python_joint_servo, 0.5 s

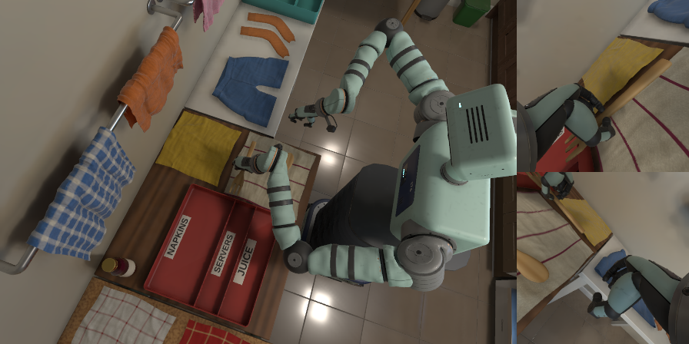R joints 86 74 -81 135 73 -87 115, 459 -182 107, 0 0 -100, 100 0 0, 15, tips 14 20 90, 14 59 92, 5 36 62. L joints 67 27 -49 88 60 -103 93, 602 47 61, 0 0 -100, -100 -2 0, 4, tips 14 -26 90, 15 -49 91, 5 -37 54. Torso joints 202. Base. Camera 501 429 1024, 4 -38 -92, -95 -31 8
right.servo_j([1.495, 1.288, -1.410, 2.350, 1.273, -1.524, 2.015])
right.gripper.move(0.015)
right.move_thumb(0.014, 0.020, 0.090)
right.move_index(0.014, 0.059, 0.092)
right.move_middle(0.005, 0.036, 0.062)
left.servo_j([1.174, 0.473, -0.849, 1.539, 1.045, -1.803, 1.630])
left.gripper.move(0.004)
left.move_thumb(0.014, -0.026, 0.090)
left.move_index(0.015, -0.049, 0.091)
left.move_middle(0.005, -0.037, 0.054)
torso.move(0.202)
base.move(0.000, 0.000, 0.000)

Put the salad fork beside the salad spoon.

right.servo_j([1.496, 1.289, -1.410, 2.351, 1.274, -1.525, 2.015])
right.gripper.move(0.016)
left.servo_j([1.114, 0.460, -0.889, 1.760, 1.100, -2.028, 1.872])
left.gripper.move(0.000)
left.move_thumb(0.014, -0.029, 0.089)
left.move_index(0.016, -0.045, 0.090)
